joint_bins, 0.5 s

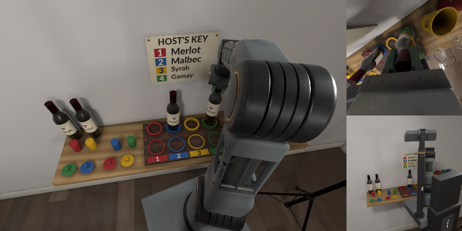R joints 31 3 112 0 50 1, 422 -217 247, 22 -13 -97, -52 -85 0, 28. Torso joints 464. Base. Camera 12 138 686, 59 -23 -77, -36 -93 0

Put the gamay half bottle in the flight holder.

129 131 129 128 124 127 3 128 128 128 128
